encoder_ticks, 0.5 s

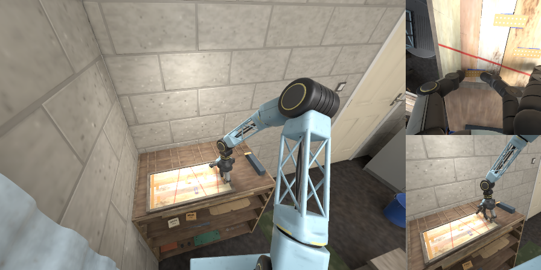R joints 23 45 33 113 -39 39 24, 635 29 51, -8 -2 -100, 98 21 -9, 33, tips 0 -31 176, 30 125 157, 0 26 176, -30 125 157. Torso joints 571. Base. Camera 26 199 886, 79 -4 -61, -5 -100 0
2310,2560,2426,3338,1601,2491,2326,33,0,-31,176,30,125,157,0,26,176,-30,125,157,571,0,0,2048

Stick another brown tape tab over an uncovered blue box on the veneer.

2328,2519,2430,3407,1593,2456,2349,49,0,-36,176,30,124,157,0,35,178,-30,125,157,571,0,0,2048
